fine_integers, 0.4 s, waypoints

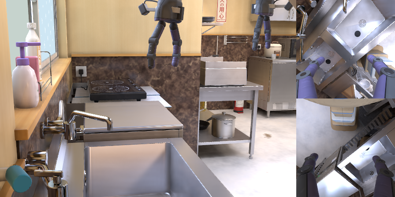R 282 36 1208, 0 0 -100, 0 100 0, 126, tips 0 -74 146, 0 74 147. L 395 462 1177, 6 5 -100, 6 -100 -5, 102, tips 0 60 147, 0 -59 147. Camera -36 1153 1250, 56 -81 -20, -82 -57 1
28189,3614,120779,17,-31402,28,12610,0,-7437,14613,0,7361,14675,39506,46186,117702,-30884,-839,-1027,10226,0,6022,14650,0,-5864,14701

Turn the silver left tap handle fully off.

28213,3670,120769,16,-31408,17,12610,0,-7436,14613,0,7360,14675,41063,55146,113442,-29550,-2404,-3081,7495,0,4935,14648,0,-4033,14695
